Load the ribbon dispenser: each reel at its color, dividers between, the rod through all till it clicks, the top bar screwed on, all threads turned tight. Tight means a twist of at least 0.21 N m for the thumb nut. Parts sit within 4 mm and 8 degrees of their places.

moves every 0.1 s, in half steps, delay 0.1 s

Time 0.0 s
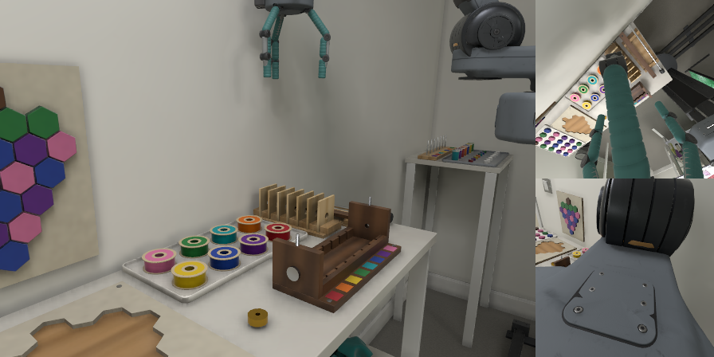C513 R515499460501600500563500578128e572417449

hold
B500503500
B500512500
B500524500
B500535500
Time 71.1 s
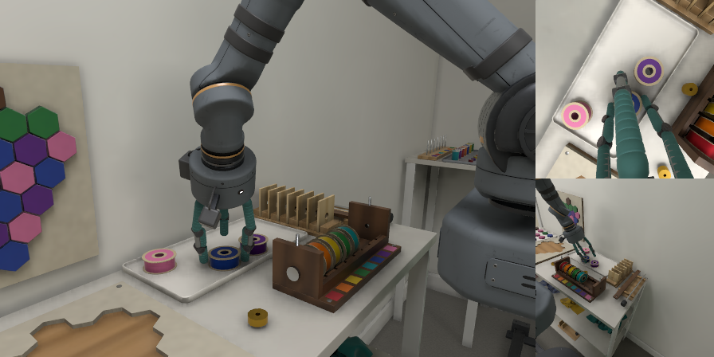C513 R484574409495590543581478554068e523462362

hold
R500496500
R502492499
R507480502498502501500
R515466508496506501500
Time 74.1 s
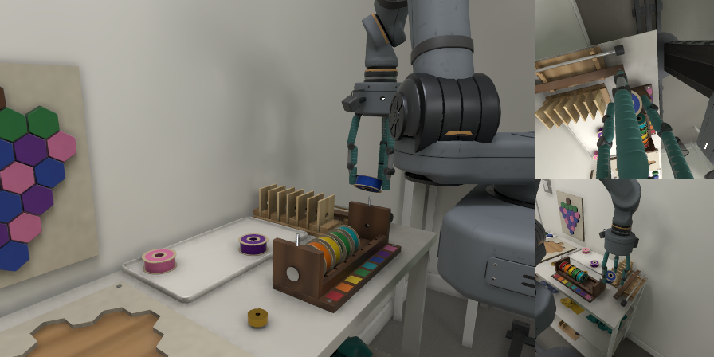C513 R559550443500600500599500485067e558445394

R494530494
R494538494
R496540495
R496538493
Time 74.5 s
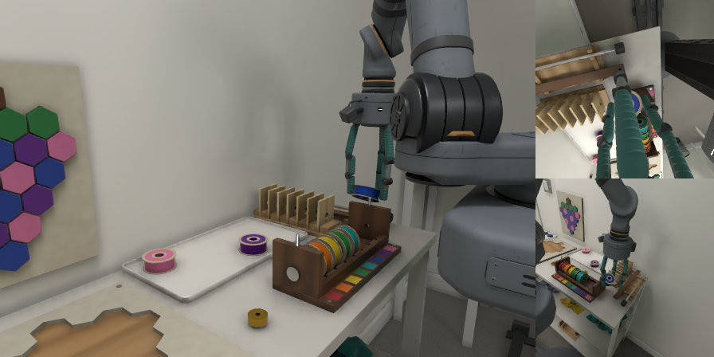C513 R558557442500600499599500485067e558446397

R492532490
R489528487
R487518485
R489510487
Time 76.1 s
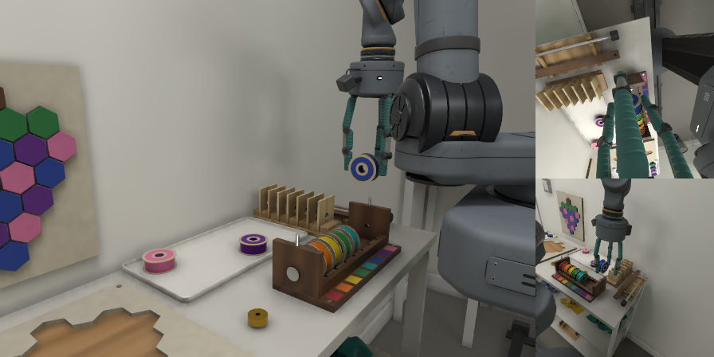C513 R554541433499600500599501485067e557441381

R464516430
R472532448
R484542471
R495542491
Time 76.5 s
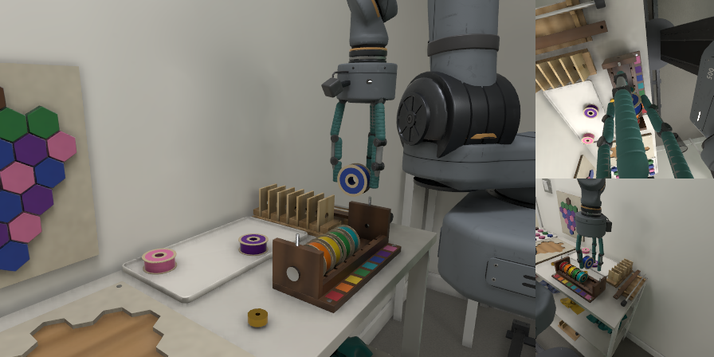C513 R546544418500600500599500485067e557441369

R500526500
hold
hold
hold
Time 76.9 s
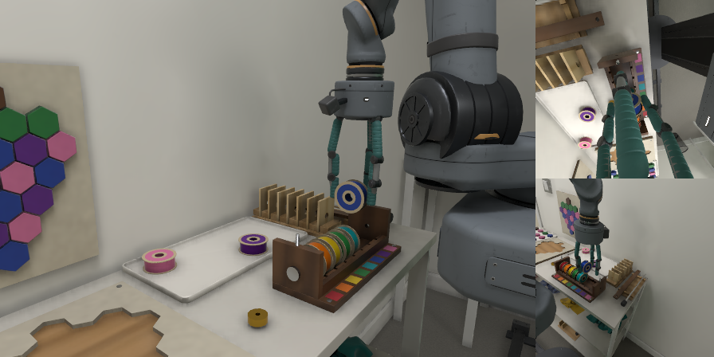C513 R545550417500600499599500485067e556441372

hold
hold
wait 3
R500502500503500497500
R500506500506500494500
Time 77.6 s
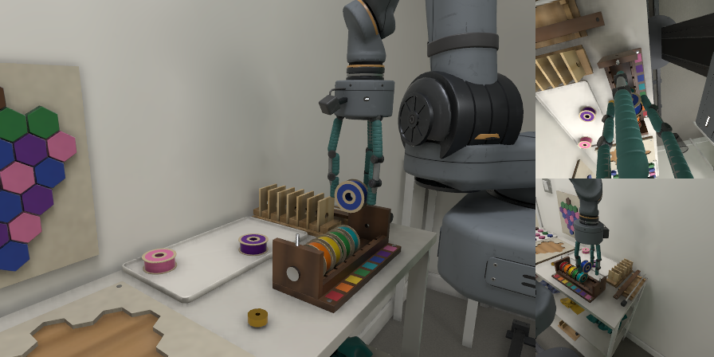C513 R545550417500600500599500485067e556441372

R497518499510500492500
R497530499510498492500
R497548497507498496500
R497564499e483518533
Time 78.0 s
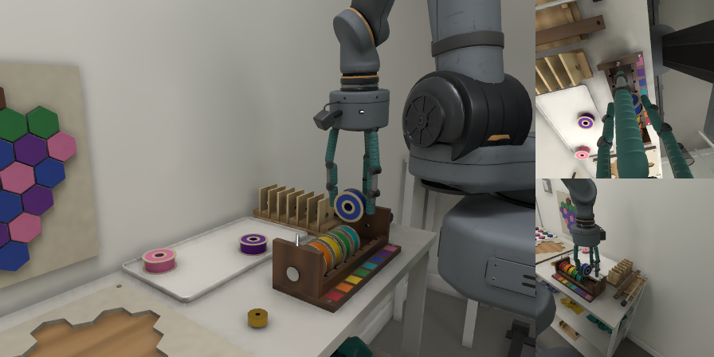C513 R545555417506600506599495485067e555441371

R500562500
R502552499
R500534500e497518518
R500518500
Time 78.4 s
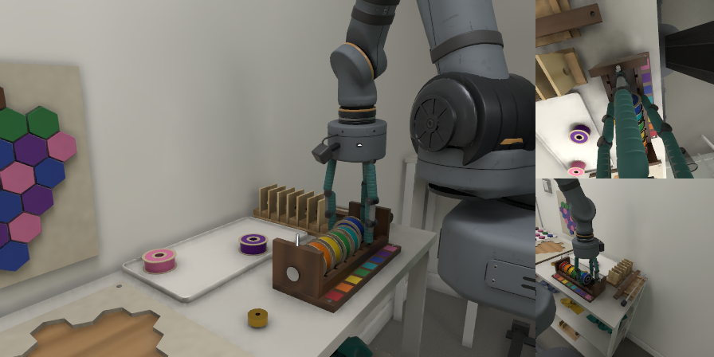C513 R545568417506600506599495485067e552445380

hold
hold
hold
R501500502500500500510
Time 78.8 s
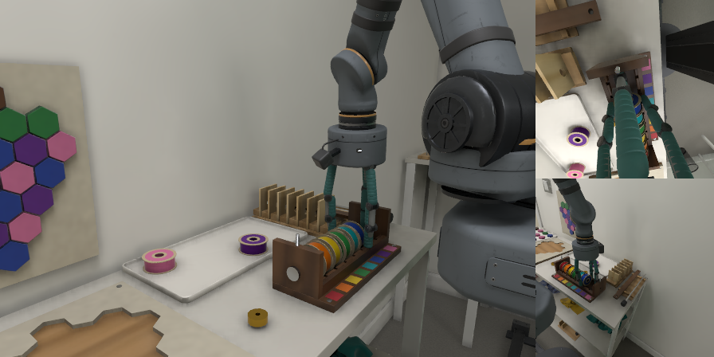C513 R545569417506600507599495485067e552447381

R500500500502500499508
hold
R500500500
hold
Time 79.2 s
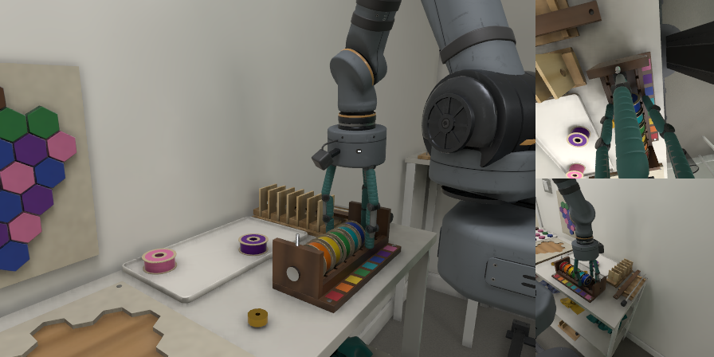C513 R545569417506600507599495485076e552447380

R500496500
R500488500
R497476499
R494458500502494499500
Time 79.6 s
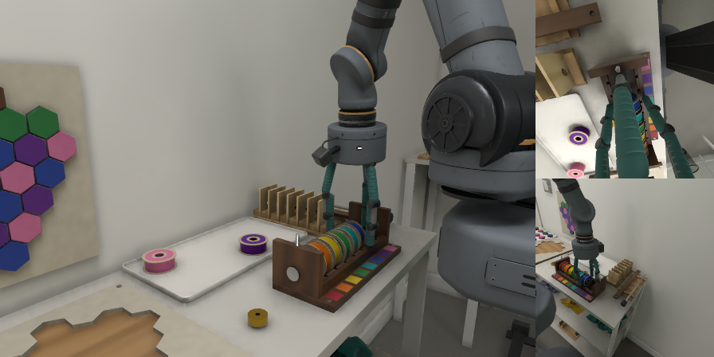C513 R545568417506600507599495485075e552447379

R490440501506486500500
R473438502512476498500
R447450507516468497500
R423470515518464496500
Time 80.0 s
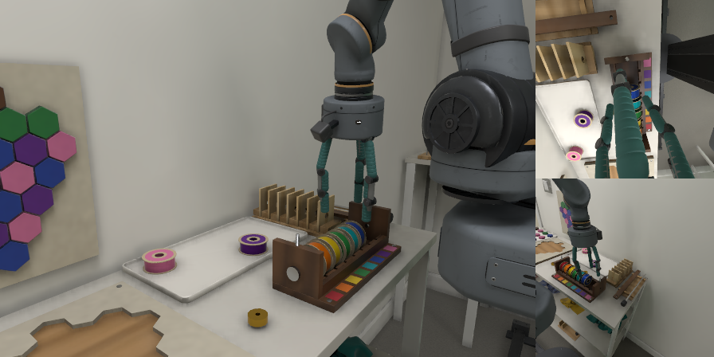C513 R540555417505599515600495498075e555443369

R401490518518462496500
R391508519519462494500
R390522517521464493500
R394532516519464494500
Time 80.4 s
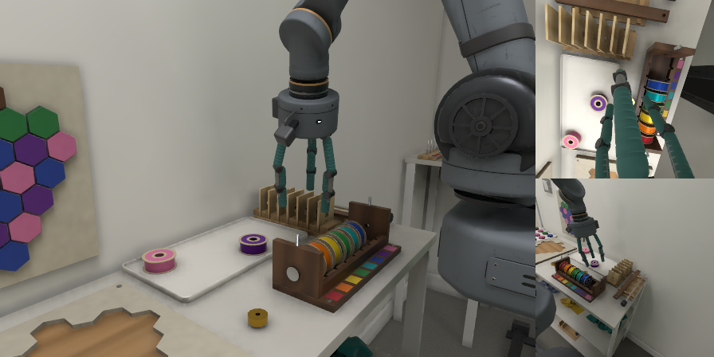C513 R519554421504595530596488525075e548444366

R402536516519466494500
R422532513515472495500
R446522507512480498500
R470512506506488500500
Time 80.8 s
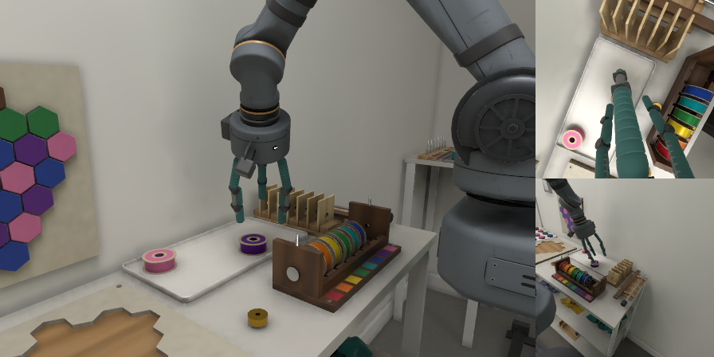C513 R500561424501591542587479544075e534452369

R490506501
hold
hold
hold
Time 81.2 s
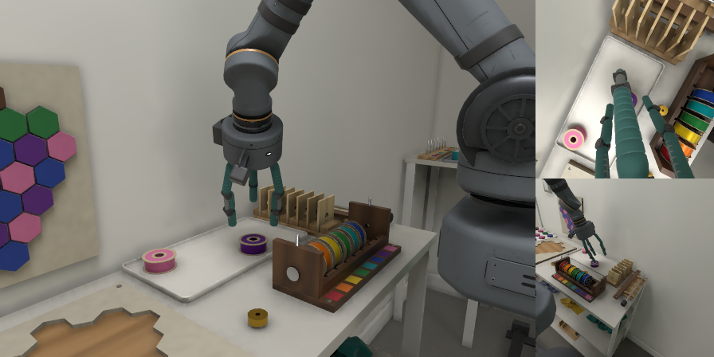C513 R497562425499590543585478547075e532454369

hold
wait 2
R500512500
R500524500
R500536500
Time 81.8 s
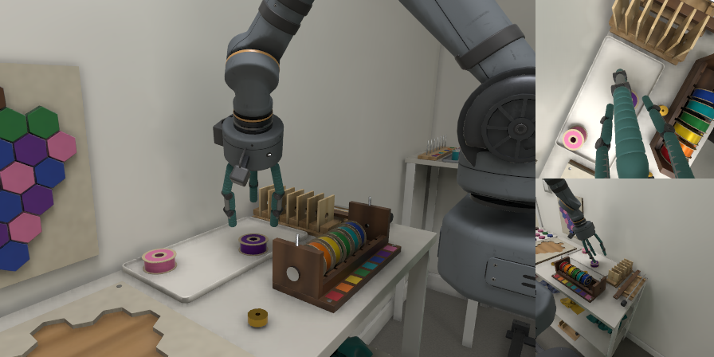C513 R497563425499590543585478547075e531455369

R500540500
R502534499
R502520499
R500508500
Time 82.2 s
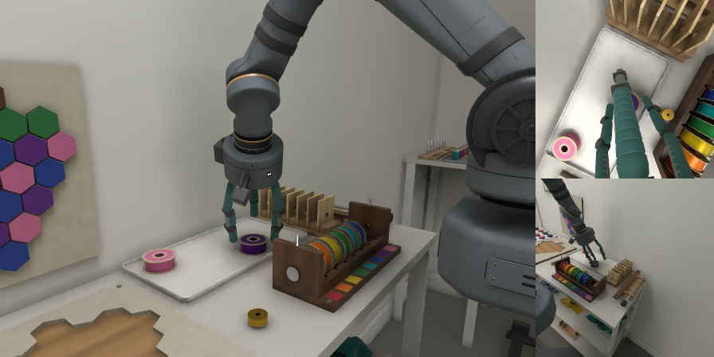C513 R497571425499590543585478547075e529459371

hold
hold
R500500500500500500490
hold
